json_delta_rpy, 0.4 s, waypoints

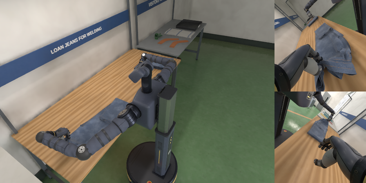R 390 -420 163, 0 25 -97, 0 97 25, 46, tips 15 16 124, 21 77 125, 4 77 126, -12 78 122, -27 79 109. L 457 464 115, 0 -19 -98, 0 98 -19, 4, tips 14 -27 123, 21 -46 124, 3 -47 125, -13 -47 122, -28 -49 110. Base. Camera -436 824 1184, 44 -64 -63, -84 -54 -4

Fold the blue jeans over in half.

{"right": {"position": {"x": 0.1, "y": -0.1, "z": -0.2}, "thumb": {"thumb_x": 0.0, "thumb_y": -0.2, "thumb_z": 0.3}, "index": {"index_x": 0.1, "index_y": 0.4, "index_z": -0.3}, "middle": {"middle_x": -0.1, "middle_y": 0.2, "middle_z": -0.5}, "little": {"little_x": 0.2, "little_y": -0.1, "little_z": -0.2}}, "left": {"position": {"x": 0.2, "y": -15.2, "z": 22.8}, "rotation": {"roll": 0.5, "pitch": 0.2, "yaw": 0.0}, "grip": 0.00, "thumb": {"thumb_x": 4.6, "thumb_y": -33.9, "thumb_z": -14.2}, "index": {"index_x": -2.9, "index_y": 18.1, "index_z": -9.4}, "middle": {"middle_x": 1.9, "middle_y": 9.7, "middle_z": -5.8}, "ring": {"ring_x": 0.0, "ring_y": 0.1, "ring_z": 0.0}, "little": {"little_x": 0.4, "little_y": -0.8, "little_z": -0.1}}}
